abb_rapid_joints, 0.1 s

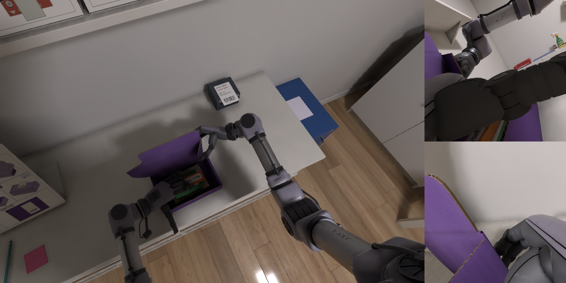R joints 14 7 85 74 -76 0, 503 -88 964, -33 85 -42, 93 36 -1, 57, tips 15 5 123, 23 77 125, 5 77 125, -13 76 122, -34 77 109. L joints 1 -4 87 69 -80 -79, 399 14 858, 1 -60 -80, -27 77 -58, 79, tips 121 2 41, 25 -100 126, 5 -84 125, -14 -82 122, -42 -111 97. Torso joints 651. Base. Camera 215 -26 1662, 38 -18 -91, -42 -91 0
T_ROB_R: MoveAbsJ [14.0,6.9,85.4,73.5,-76.5,0.2], vmax, fine, tool0;
T_ROB_R: g_MoveTo 57.1;
T_ROB_R: Set_thumb [15.2,4.7,123.4];
T_ROB_R: Set_index [23.2,77.0,124.8];
T_ROB_R: Set_middle [5.0,76.6,125.3];
T_ROB_R: Set_ring [-13.3,75.7,121.6];
T_ROB_R: Set_little [-34.2,76.5,109.4];
T_ROB_L: MoveAbsJ [1.2,-3.8,86.9,69.4,-79.7,-79.3], vmax, fine, tool0;
T_ROB_L: g_MoveTo 79.1;
T_ROB_L: Set_thumb [120.5,2.4,40.5];
T_ROB_L: Set_index [25.3,-99.8,126.2];
T_ROB_L: Set_middle [5.0,-83.6,125.2];
T_ROB_L: Set_ring [-14.0,-82.5,121.6];
T_ROB_L: Set_little [-41.7,-110.7,97.2];
Set_torso [651.0];
Set_base [0.0,0.0,0.0];

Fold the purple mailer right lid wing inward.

T_ROB_R: MoveAbsJ [17.5,7.7,80.6,75.8,-81.7,-3.3], vmax, fine, tool0;
T_ROB_R: g_MoveTo 58.4;
T_ROB_R: Set_thumb [15.5,3.7,123.1];
T_ROB_R: Set_index [22.9,77.2,124.7];
T_ROB_R: Set_middle [5.0,77.2,125.2];
T_ROB_R: Set_ring [-13.5,76.8,121.5];
T_ROB_R: Set_little [-34.7,77.3,109.4];
T_ROB_L: MoveAbsJ [1.2,-4.2,86.3,67.8,-79.8,-78.6], vmax, fine, tool0;
T_ROB_L: g_MoveTo 76.6;
T_ROB_L: Set_thumb [120.4,3.2,39.8];
T_ROB_L: Set_index [25.4,-101.3,126.1];
T_ROB_L: Set_middle [5.0,-77.5,125.1];
T_ROB_L: Set_ring [-13.9,-77.2,121.5];
T_ROB_L: Set_little [-42.5,-113.0,94.7];
Set_base [0.0,0.1,0.0];
